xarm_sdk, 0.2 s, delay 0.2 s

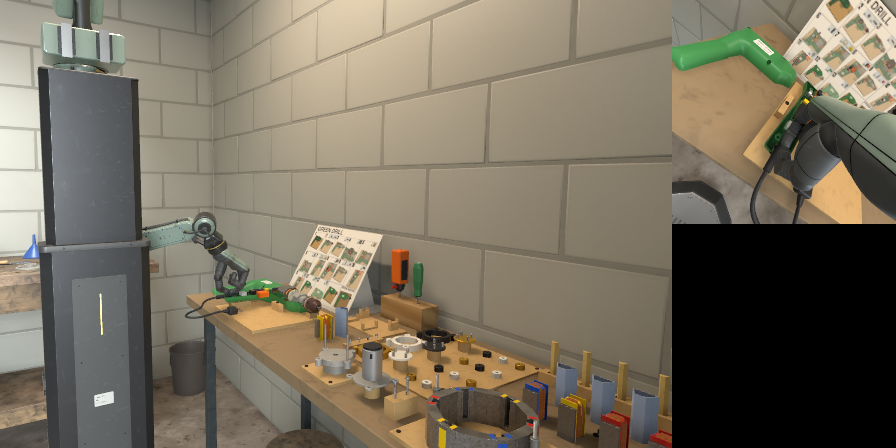R -27 -406 50, 0 14 -99, 6 -99 -14, 0, tips 22 46 129, 25 65 131, 8 54 76, -13 51 67. Base. Camera -1504 146 431, 83 -55 -9, -55 -83 1
arm.set_servo_cartesian([-27.0, -406.3, 50.5, -171.8, -0.4, 3.6])
arm.set_gripper_position(0)
arm.move_thumb(22.4, 46.2, 129.4)
arm.move_index(24.9, 65.0, 131.3)
arm.move_middle(8.0, 54.3, 75.8)
arm.move_ring(-13.5, 51.2, 67.0)
base.move(0.0, 0.0, 0.0)

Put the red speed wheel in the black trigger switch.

arm.set_servo_cartesian([-26.8, -406.1, 62.4, -171.8, -0.4, 3.6])
arm.set_gripper_position(25)
arm.move_thumb(22.4, 39.0, 128.5)
arm.move_index(23.9, 73.0, 130.3)
arm.move_middle(8.0, 52.3, 83.8)
arm.move_ring(-13.5, 50.3, 73.0)
base.move(0.1, 0.0, 0.0)
